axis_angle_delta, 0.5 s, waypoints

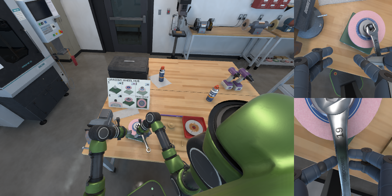R 423 -182 1023, 2 2 -100, -10 -99 -2, 16, tips 0 -17 130, 12 16 131, -12 16 130. L 466 -58 1136, 36 -17 -92, -40 -92 1, 40, tips 0 29 146, 12 -28 147, -12 -28 147. Base. Camera 102 -40 1836, 59 -33 -74, -49 -87 0

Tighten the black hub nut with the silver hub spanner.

right position: 0.4 0.1 0.0; gripper: 0.0; thumb: 0.0 0.6 -0.2; index: 0.0 -0.5 -0.2; middle: 0.0 -0.4 -0.2
left position: -12.4 -3.5 -3.7; rotation: -0.30 0.31 0.90 21.5; gripper: 4.0; thumb: 0.0 0.0 0.0; index: 0.0 0.0 0.0; middle: 0.0 0.1 0.0
base: 0.0 0.0 0.0
